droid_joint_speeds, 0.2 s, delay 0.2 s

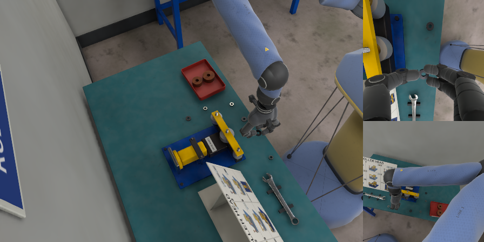R joints 107 31 -116 136 -68 -3 10, 508 -110 98, 0 0 -100, -100 -3 0, 11, tips 0 -20 159, 15 10 160, -15 17 161. Torso joints 750. Base. Camera 909 352 1182, -11 -50 -86, -93 35 -8

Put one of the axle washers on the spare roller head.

[0.04, -0.08, 0.08, -0.30, -0.07, 0.24, 1.61, 1.00, 0.000, 0.000, 0.000, 0.000, 0.000, 0.000, 0.000, 0.000, 0.000, -0.010, 0.000, 0.000, 0.00]
